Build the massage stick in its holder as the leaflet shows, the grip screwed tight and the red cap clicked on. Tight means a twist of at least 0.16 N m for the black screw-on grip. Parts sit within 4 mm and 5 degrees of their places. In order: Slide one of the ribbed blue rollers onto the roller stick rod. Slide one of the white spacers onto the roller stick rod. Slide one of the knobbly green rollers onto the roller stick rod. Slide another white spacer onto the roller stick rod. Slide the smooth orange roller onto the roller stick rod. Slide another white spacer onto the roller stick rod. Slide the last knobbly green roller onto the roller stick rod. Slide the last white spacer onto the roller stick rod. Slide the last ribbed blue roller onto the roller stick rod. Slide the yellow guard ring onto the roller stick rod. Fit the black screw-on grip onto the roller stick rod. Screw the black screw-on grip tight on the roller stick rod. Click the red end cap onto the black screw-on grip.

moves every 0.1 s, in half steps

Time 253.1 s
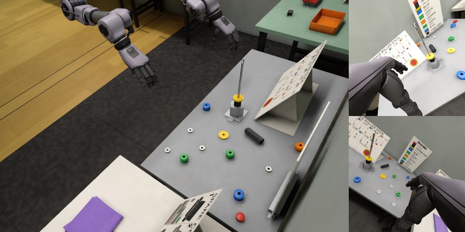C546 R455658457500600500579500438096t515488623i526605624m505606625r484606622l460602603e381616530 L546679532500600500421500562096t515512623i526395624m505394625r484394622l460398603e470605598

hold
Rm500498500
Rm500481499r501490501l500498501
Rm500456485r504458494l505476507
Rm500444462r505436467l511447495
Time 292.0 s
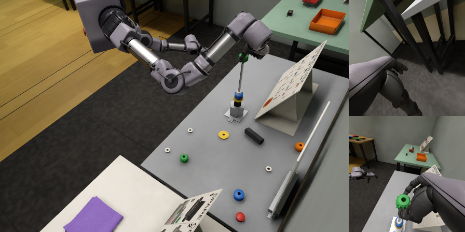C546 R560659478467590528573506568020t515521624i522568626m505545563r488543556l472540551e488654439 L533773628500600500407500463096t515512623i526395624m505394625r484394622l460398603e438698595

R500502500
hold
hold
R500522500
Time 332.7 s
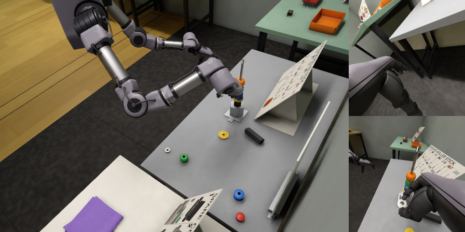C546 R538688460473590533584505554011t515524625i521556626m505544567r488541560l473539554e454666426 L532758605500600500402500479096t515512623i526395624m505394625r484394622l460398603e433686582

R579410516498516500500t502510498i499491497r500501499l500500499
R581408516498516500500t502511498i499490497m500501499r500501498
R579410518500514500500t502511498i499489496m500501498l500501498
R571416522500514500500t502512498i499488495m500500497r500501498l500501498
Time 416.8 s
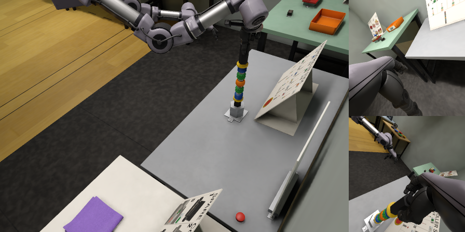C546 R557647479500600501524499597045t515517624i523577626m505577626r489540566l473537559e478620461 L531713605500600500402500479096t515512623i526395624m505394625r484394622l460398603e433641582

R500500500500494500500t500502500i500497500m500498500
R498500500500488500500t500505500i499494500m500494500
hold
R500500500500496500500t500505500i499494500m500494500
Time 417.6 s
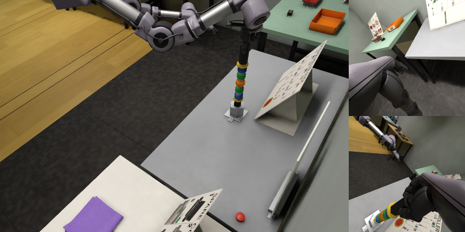C546 R557647479500600501519499598029t515523625i522567626m505567626r489540566l473537559e479619461 L532713605500600500402500479096t515512623i526395624m505394625r484394622l460398603e433641582

R500500500500506500500t501513497i500494498m500494497r500501498l500500498
R500500500500514500500t502522494i499490497m500490496r500500497
R500500500500526500500t503524492i499489496m500489495l500500497
R500500500500540500500t503524492i499487496m500487495r500500497
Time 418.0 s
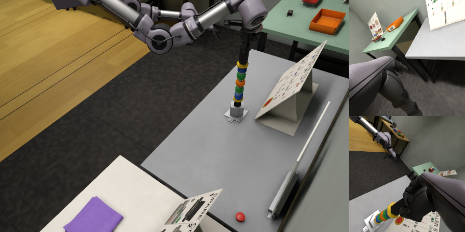C546 R557647479500600501529499596027t514525624i522566625m505567626r489540563l473537557e476621460 L532713605500600500402500479096t515512623i526395624m505394625r484394622l460398603e433641582

R502500500500568500500t503524493r500500497l500500498
R502500500500594500500l500500498
R502500502500608500500r500500497l500500498
R504500500500608500500
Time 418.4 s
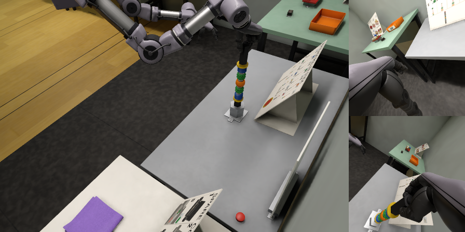C546 R557647479500600501581500559026t514525624i522566625m505567625r489540560l473537555e466632462 L531713605500600500402500479096t515512623i526395624m505394625r484394622l460398603e433641582

R504500500500610500500r500501497l500501498
R502500500498608500500
R502500500498608502500
R504500500498612502500r500501498l500501498
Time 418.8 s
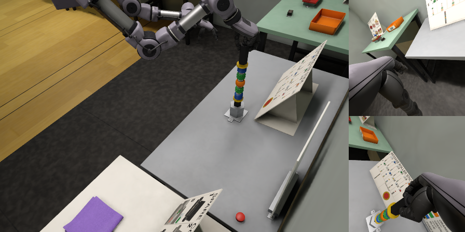C546 R558647479500600502598500482026t514525624i522566625m505567625r488541557l473538553e463637481 L531713605500600500402500479096t515512623i526395624m505394625r484394622l460398603e433641582

R502500498498610502500
R502500500498610502500
R502500500498610502500
R502500500498610502500t504524493r500501500l500501499
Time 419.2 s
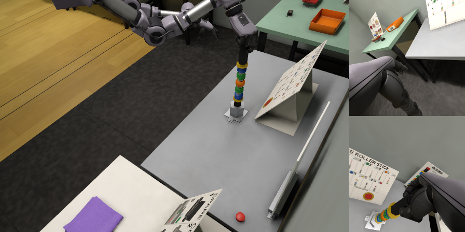C546 R559647478501600501554501416026t514524624i522565625m505566625r488542556l472539551e469630495 L532713605500600500402500479096t515512623i526395624m505394625r484394622l460398603e433641582

R500500498498612502500
R498500498498602504500
R498498498498566504500
hold
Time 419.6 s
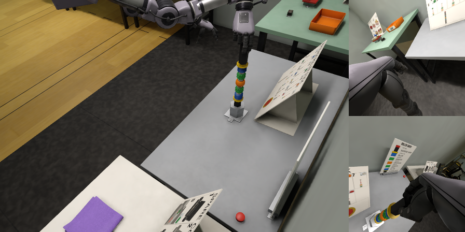C546 R559648478500600500488500401026t515524624i522565625m505566625r488543556l472540550e481615498 L532713605500600500402500479096t515512623i526395624m505394625r484394622l460398603e433641582

R498498500500504500500
hold
hold
hold
hold
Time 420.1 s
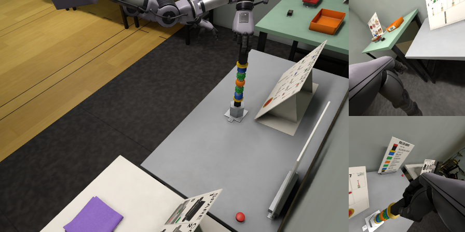C546 R558647478500600500486500401026t515524624i522566625m505566625r488543556l472540550e482614498 L532713605500600500402500479096t515512623i526395624m505394625r484394622l460398603e433641582

R500498500500506500500t501513497i500494498m500494498
R500498498500510500500t499500500i500499500m500499500
R500498498500508500500t500499500i500501500m500501500
R500500500500496500500
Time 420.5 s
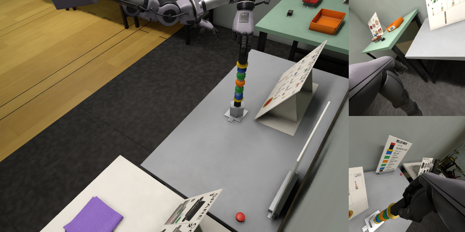C546 R558647478500600500482500402030t515522625i522567625m505567626r488543556l472540550e483613498 L532713605500600500402500479096t515512623i526395624m505394625r484394622l460398603e433641582

R502500502500458500500t501500500i500501500m500501500
R502502504500420500500i500501500m500501500
R498502504500402500500t500496500i501505500m500505500
R498500502500398500500t500493500i501509500m500509500r500498505l500499504
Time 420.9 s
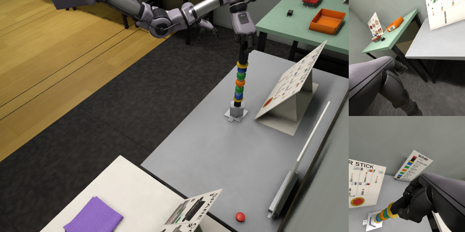C546 R559647479500600500539500408035t515520625i523570625m505570626r488543556l472540550e474625497 L531713605500600500402500479096t515512623i526395624m505394625r484394622l460398603e433641582

R498500500500396500500t500494500r500499505l501497505
R498500502500396500500t500497500r500499505l501498506
R498500502500396498500i500502500r500499505l500499505
R500500502502398498500t500501500r500499505l500500504
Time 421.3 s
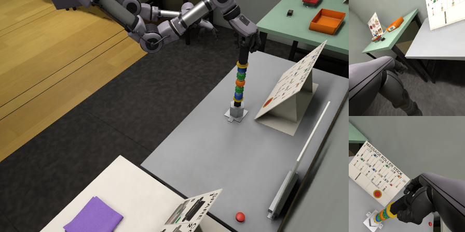C546 R558647479500600500592500461046t515516625i523576625m505577626r489541563l473538557e464635488 L532713605500600500402500479096t515512623i526395624m505394625r484394622l460398603e433641582

R500500500502400500500r500499504
R498500500502398500500
R496500502502398500500
R498500500502398500500
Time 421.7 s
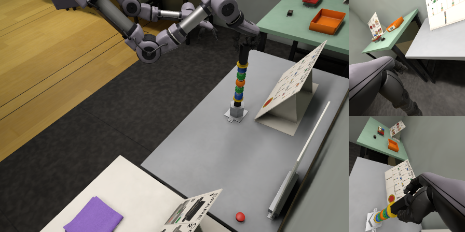C546 R558648479501600499593500536045t515517625i523577625m505577626r489540566l473538559e463636471 L531713605500600500402500479096t515512623i526395624m505394625r484394622l460398603e433641582

R498498498502398502500
R498498498502398502500
R498500498504398502500
R498500498504404502500
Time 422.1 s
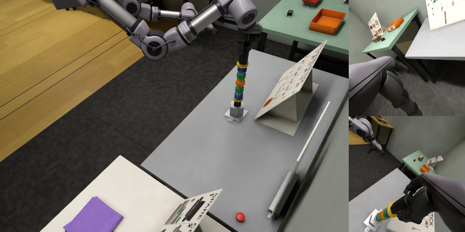C546 R557648479500600499544501590045t515517625i523577625m505577626r489540566l473538559e472626460 L532713605500600500402500479096t515512623i526395624m505394625r484394622l460398603e433641582

R500498498504438502500
hold
R498500500
R498500500500500500500
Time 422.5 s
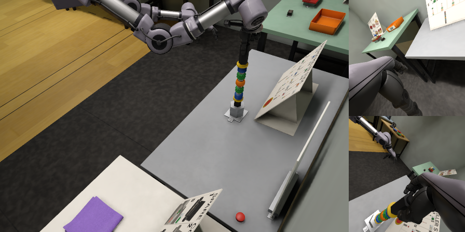C546 R557647479500600501526500596045t515517625i523577625m505577626r489540566l473538559e477620461 L531713605500600500402500479096t515512623i526395624m505394625r484394622l460398603e433641582

hold
Rt500502500i500498500m500498500
R500500500500492500500t500506500i500495500m500494500
R500500500500484500500
